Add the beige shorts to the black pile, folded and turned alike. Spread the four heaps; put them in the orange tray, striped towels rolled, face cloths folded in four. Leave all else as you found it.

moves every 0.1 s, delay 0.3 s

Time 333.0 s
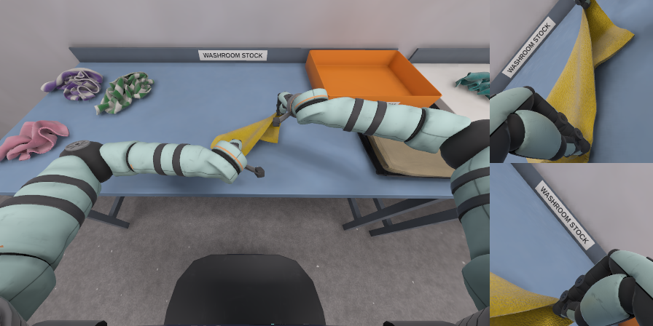C559 R530602365495595530483469594000t510538603i517534602m502546606e599556290 L492614323500599512497512401000t510462604i517467602m503455607e417575294 E500546

R500492498 L495486504502503500500
R499493498500499500500 L495486504502503499500
R499492498 L495485504501503499500
R500492498 L495486504501502500500
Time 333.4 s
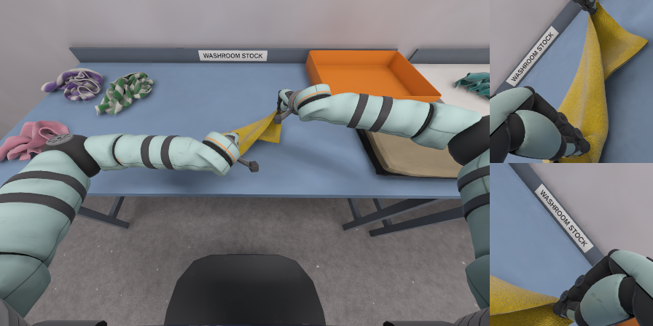C558 R530599364494595530482469593000t510538603i517534602m502546606e600554290 L490609325501599514493514401000t510462604i517468602m503455607e413570294 E500546

R500492498500499500500 L495486503502502500500
R499492498 L495486504502503500500
R500491499500499500500 L494487508502503500500
R500491499500498500500 L493488511502503500500
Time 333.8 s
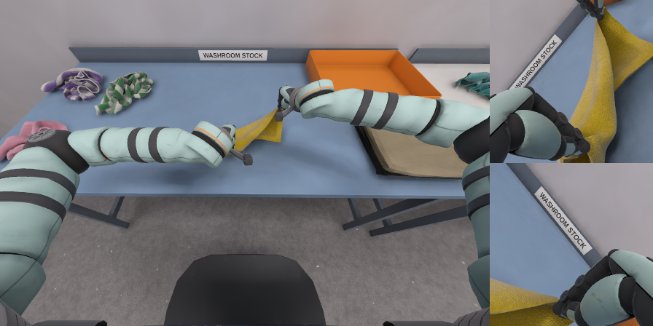C558 R530596364494595530481469593000t510538603i517534602m502546606e600552290 L488603328502599516489516402000t510462604i517468602m503455607e410567294 E500546

R500491499500498500500 L492489513501503500500
R501491500500498500500 L492489513501503499500
R501491500500498500500 L492489513502503499500
R501490499500498500500 L493489512502503500500
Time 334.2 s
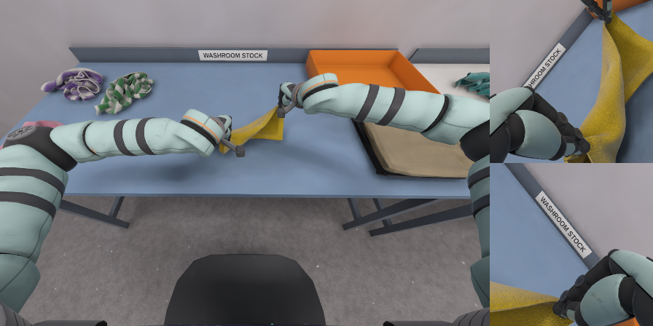C558 R530593364493595530478469593000t510538603i517534602m502546606e601550290 L485598332503598519484519403000t510462604i517468602m503455607e406563293 E500546

R501490499500498500500 L493489513502503500500
R501491499500498500500 L493489513502503499500
R500491499500498500500 L492489513502502499500
R500491500500498500500 L492489513502502499500
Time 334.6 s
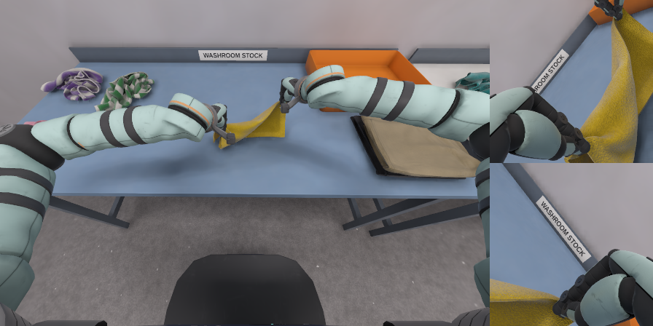C558 R530590364492595530476469592000t510538603i517534602m502546606e602548289 L482593338504598520480521404000t510462604i517468601m503455607e402561291 E500546

R501491500500498500500 L493489512502503500500
R501491499500498500500 L493489512502503500500
R500491499500498500500 L493489513502503499500
R500491499500498500500 L492489513502503499500
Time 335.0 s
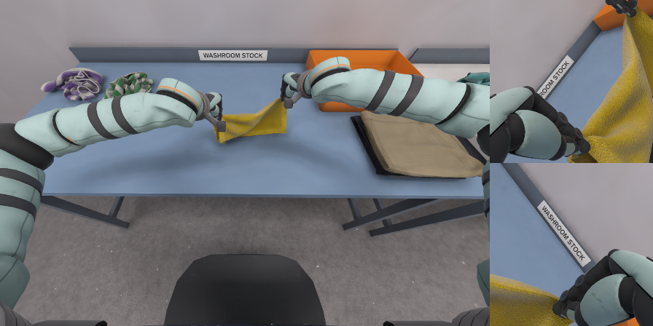C558 R530586364492595529473469591000t510538603i517534602m502546606e603546289 L479589345506597523476524406000t510462604i517468601m503455607e399559290 E500546

R501491499501498500500 L492489513502503500500
R501491499501498501500 L493488513502503500500
R501490499500498500500 L493488513502503499500
R501490500500498500500 L493489512
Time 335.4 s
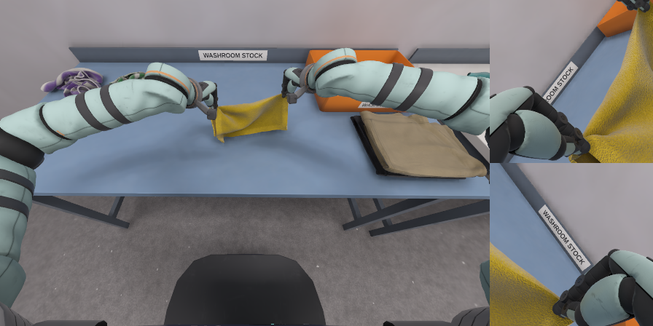C558 R531583364491595529470469590000t510538603i517534602m502546606e603544288 L476585351508597525472526408000t510462604i517468601m503455607e397557289 E500546

R500491500500498500500 L492489512502502500500
R501491499500498500500 L492489513502503500500
R501491499500498500500 L493489513502503499500
R501491499500498500500 L494490512502503499500
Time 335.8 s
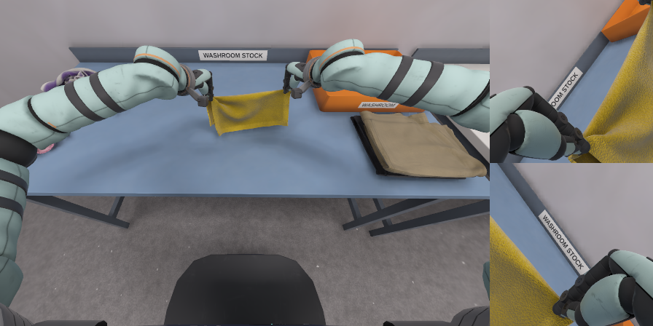C558 R531580365489595529467469589000t510538603i517534602m502546606e604542287 L472580357510596527468528409000t510462604i517468601m503455607e396555288 E500546

R501494499 L496493507
L498496501
hold
hold
